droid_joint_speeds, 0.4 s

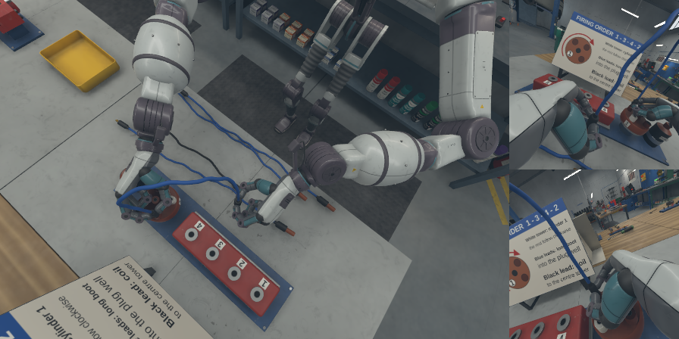R joints 102 21 -90 55 63 -18 89, 1061 18 106, 27 78 -57, 94 -33 0, 2, tips 25 42 133, 27 74 136, 9 56 78. L joints 76 46 -57 96 32 -40 104, 899 151 105, 39 -71 -58, -88 -48 0, 5, tips 25 -41 133, 26 -77 135, 9 -56 78. Torso joints 465. Base. Camera 994 231 719, -31 -16 -94, -64 77 8

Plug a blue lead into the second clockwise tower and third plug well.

[0.00, 0.00, 0.00, 0.00, -0.01, 0.00, 0.01, 1.00, 0.000, 0.000, 0.000, -0.001, -0.002, -0.002, 0.000, 0.000, 0.000, 0.00, 0.00, 0.00, 0.00, 0.00, 0.00, 0.00, 1.00, 0.000, 0.000, 0.000, 0.000, 0.000, 0.000, 0.000, 0.000, 0.000, 0.000, 0.000, 0.000, 0.000]
